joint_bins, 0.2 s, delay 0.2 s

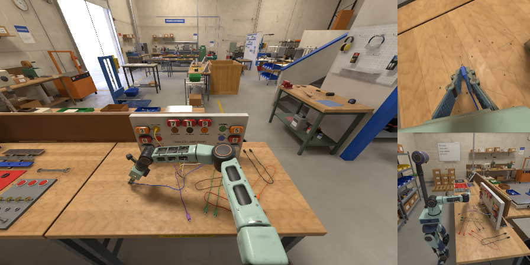R joints 0 89 80 84 -91 46 5, 495 528 53, 11 55 -82, 99 -17 2, 13. Torso joints 429. Base. Head 0 34. Camera 9 135 724, 83 0 -56, 0 -100 0

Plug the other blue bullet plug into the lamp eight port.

145 109 137 153 135 144 148 0 128 128 128 128 128 128
